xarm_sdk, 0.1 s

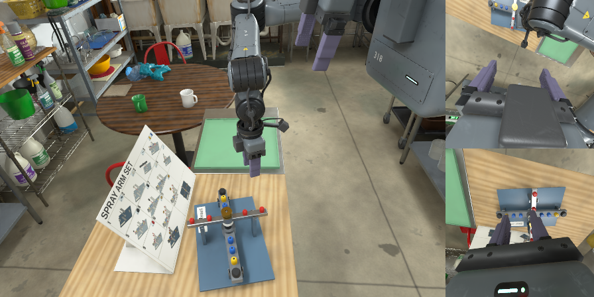R 428 -24 1113, -1 -1 -100, -16 99 0, 42. L 306 25 1454, 15 -13 -98, 1 -99 13, 94. Base. Camera 538 587 1687, -4 -78 -63, -99 12 -8
right.set_servo_cartesian([427.6, -23.6, 1112.6, -179.8, -0.3, -171.1])
right.set_gripper_position(379)
left.set_servo_cartesian([305.7, 24.7, 1453.9, 172.4, -8.6, 2.0])
left.set_gripper_position(850)
base.move(0.0, 0.0, 0.0)

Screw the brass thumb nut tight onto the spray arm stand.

finish()
